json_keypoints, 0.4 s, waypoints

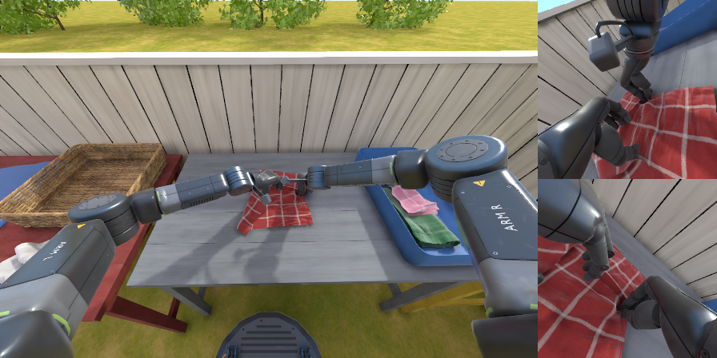R 587 -136 795, -1 0 -100, 100 4 -1, 0, tips 13 45 124, 21 52 126, 4 48 125, -13 47 121, -28 49 109. L 561 -19 833, 17 -17 -97, -69 69 -24, 42, tips 15 -18 124, 21 -75 125, 4 -75 126, -13 -76 121, -28 -77 109. Base. Head 0 43. Camera 96 0 1383, 70 0 -71, 0 -100 0
{"right": {"points": [588.6, -135.3, 915.4, 577.5, -136.0, 795.5, 597.4, -135.2, 795.3], "thumb": [13.4, 44.6, 123.7], "index": [20.6, 52.1, 126.1], "middle": [4.0, 48.0, 124.7], "ring": [-12.8, 46.9, 121.5], "little": [-27.9, 48.6, 109.2]}, "left": {"points": [540.9, 1.4, 949.3, 539.7, 2.1, 825.3, 582.3, -40.4, 840.1], "thumb": [15.0, -18.2, 124.3], "index": [20.9, -75.1, 125.4], "middle": [4.2, -75.3, 125.6], "ring": [-12.5, -75.8, 121.4], "little": [-27.9, -77.3, 109.2]}, "base": [0.0, 0.0, 0.000], "head": [0.000, 0.750]}

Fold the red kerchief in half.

{"right": {"points": [588.2, -136.2, 911.6, 576.8, -137.0, 791.7, 596.7, -136.2, 791.5], "thumb": [19.7, 76.8, 105.9], "index": [19.3, 30.2, 116.1], "middle": [4.9, 40.1, 120.3], "ring": [-12.8, 46.8, 121.5], "little": [-27.8, 48.6, 109.2]}, "left": {"points": [542.7, -3.2, 930.4, 541.2, -2.3, 806.4, 583.6, -45.4, 821.3], "thumb": [15.0, -18.3, 124.6], "index": [20.9, -75.2, 125.4], "middle": [4.2, -75.4, 125.5], "ring": [-12.5, -75.3, 121.3]}, "base": [0.0, -0.1, 0.000]}
